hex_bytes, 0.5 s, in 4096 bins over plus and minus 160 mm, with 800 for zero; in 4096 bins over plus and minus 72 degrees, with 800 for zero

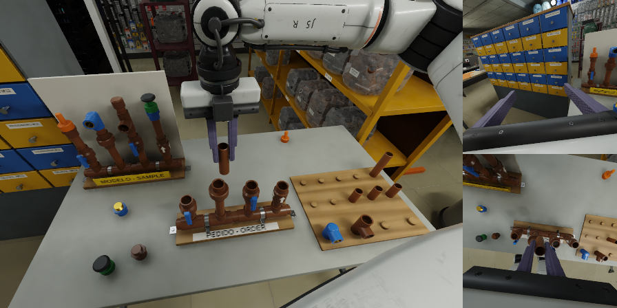R -18 318 315, 1 100 0, 99 -1 14, 24. L -584 364 38, -57 21 79, 81 0 59, 128. Base. Head -24 45. Camera 607, 0 71 71, 100 0 0

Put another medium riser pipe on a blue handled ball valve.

6FB36C982800800800FFB800800800800800800000800800800800800
